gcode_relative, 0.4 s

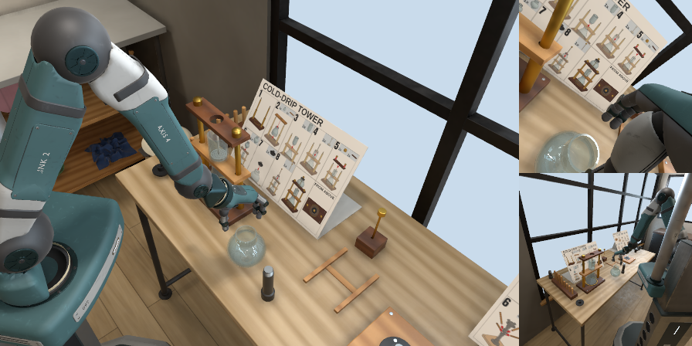R 373 299 174, 0 0 -100, 75 66 0, 72, tips 15 3 124, 21 90 125, 4 90 125. Base. Camera 529 -365 993, -12 71 -70, 99 17 0

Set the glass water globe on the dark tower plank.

G91 G1 X2.9 Y0.0 Z-8.2 A0.0 B0.0 C0.0 S71.8
